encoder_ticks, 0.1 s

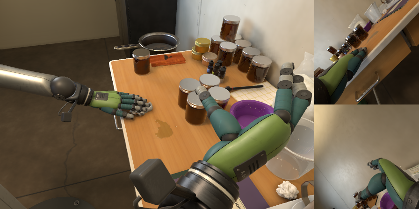R joints -7 42 -11 100 26 24 89, 538 -278 1001, 55 83 9, 75 -54 38, 96, tips 15 -12 123, 21 106 124, 4 106 125, -13 107 122, -28 104 102. L joints -6 12 -27 83 -7 -15 11, 459 81 633, 36 -8 -93, -83 43 -36, 30, tips 56 -104 74, 26 -144 96, 4 -153 102, -18 -144 97, -39 -121 88. Camera 314 -427 1181, 36 64 -68, 87 -49 1
1972,2525,1926,3191,2344,2321,3056,96,15,-12,123,21,106,124,4,106,125,-13,107,122,-28,104,102,1979,2184,1735,2995,1972,1879,2170,30,56,-104,74,26,-144,96,4,-153,102,-18,-144,97,-39,-121,88

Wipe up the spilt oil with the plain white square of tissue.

1973,2525,1926,3190,2343,2321,3056,96,15,-12,123,21,106,124,4,106,125,-13,107,122,-28,104,102,1983,2183,1735,2987,1975,1854,2172,15,56,-103,75,24,-133,107,2,-146,110,-18,-144,97,-40,-123,85
